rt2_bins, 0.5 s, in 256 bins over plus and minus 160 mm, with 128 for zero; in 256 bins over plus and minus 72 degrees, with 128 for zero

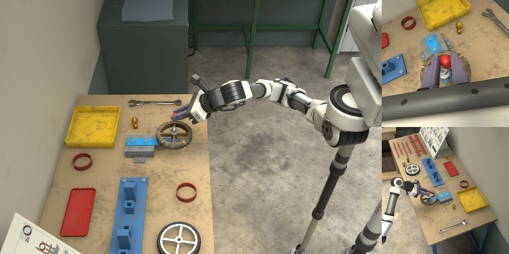R 729 -151 153, 77 -23 -59, -28 -96 1, 19. Base. Camera 698 799 1013, -1 -72 -69, -100 2 0

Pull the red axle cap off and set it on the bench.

0 108 62 83 128 128 122 255 128 128 128
